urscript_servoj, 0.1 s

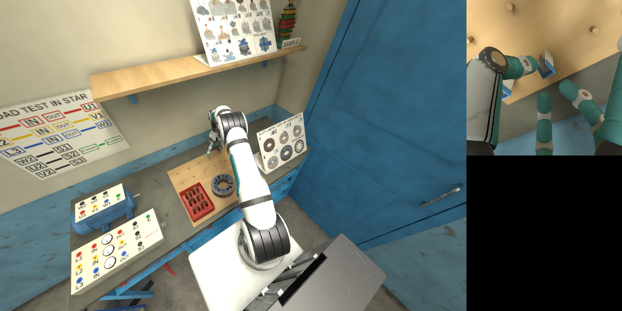R joints 17 62 61 0 58 -22, 718 -207 101, -1 0 -100, 100 8 -1, 35, tips 0 -25 146, 111 -36 131, 15 21 146, -15 21 146, -113 -37 129. Torso joints 791. Base. Camera 9 142 886, 55 -37 -75, -56 -83 0
servoj([0.3048, 1.0779, 1.0673, -0.0020, 1.0049, -0.3812])
rq_move(198)
set_thumb([0.000, -0.025, 0.146])
set_index([0.111, -0.036, 0.131])
set_middle([0.015, 0.021, 0.146])
set_ring([-0.015, 0.021, 0.146])
set_little([-0.113, -0.037, 0.129])
set_torso([0.791])
set_base([0.000, 0.000, 0.0000])

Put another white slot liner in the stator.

servoj([0.3080, 1.1216, 1.0242, 0.0059, 0.9914, -0.3166])
set_thumb([0.000, -0.026, 0.146])
set_index([0.113, -0.037, 0.129])
set_middle([0.016, 0.021, 0.146])
set_ring([-0.016, 0.021, 0.146])
set_base([0.000, 0.000, 0.0001])
